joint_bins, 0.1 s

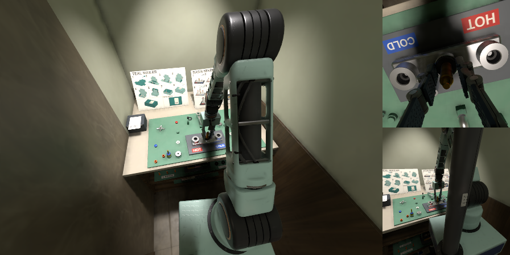R joints -5 33 -7 115 6 33 -13, 471 -8 83, 0 0 -100, -12 99 0, 32. Torso joints 400. Base. Camera -2 129 713, 66 -5 -75, -8 -100 0

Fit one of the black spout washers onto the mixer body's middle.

128 128 128 128 128 128 128 82 128 128 128 128
